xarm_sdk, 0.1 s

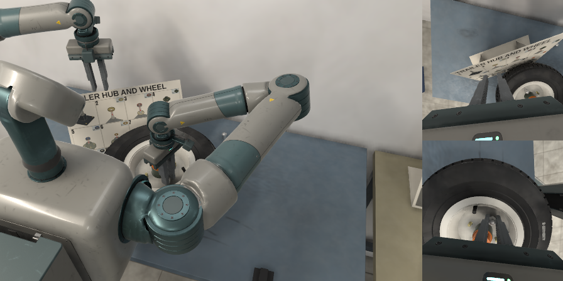R 380 -79 159, 0 0 -100, -94 34 0, 18. L 560 220 322, 0 0 -100, 34 -94 0, 27. Base. Camera -279 -412 1086, 67 20 -72, 29 -96 1
right.set_servo_cartesian([380.3, -79.4, 158.9, 180.0, -0.3, -109.7])
right.set_gripper_position(121)
left.set_servo_cartesian([559.9, 220.1, 322.3, -179.9, -0.1, 20.1])
left.set_gripper_position(177)
base.move(0.0, 0.0, 0.0)

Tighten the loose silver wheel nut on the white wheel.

right.set_servo_cartesian([376.2, -76.0, 158.2, 180.0, -0.4, -146.7])
right.set_gripper_position(1)
left.set_servo_cartesian([560.2, 220.1, 322.6, -179.8, -0.1, 20.0])
base.move(-0.2, 0.0, 0.0)
